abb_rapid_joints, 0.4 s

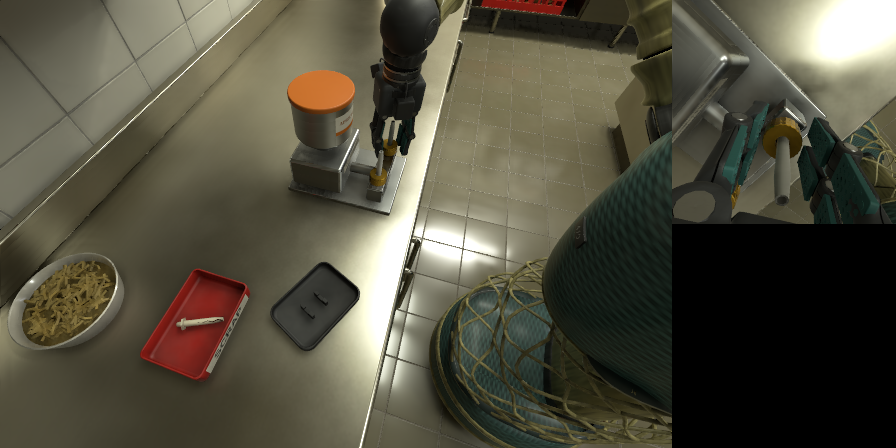R joints 137 31 55 119 123 68 -52, 590 -54 81, 0 0 -100, -85 -53 0, 42. Torso joints 454. Camera 483 461 536, 24 -51 -83, -92 -39 -2
MoveAbsJ [136.9,31.2,55.3,119.4,122.8,67.9,-52.4], vmax, fine, tool0;
g_MoveTo 41.5;
Set_torso [454.1];

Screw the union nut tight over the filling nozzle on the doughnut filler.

MoveAbsJ [131.7,33.9,61.6,119.4,119.0,72.6,-87.5], vmax, fine, tool0;
g_MoveTo 21.6;
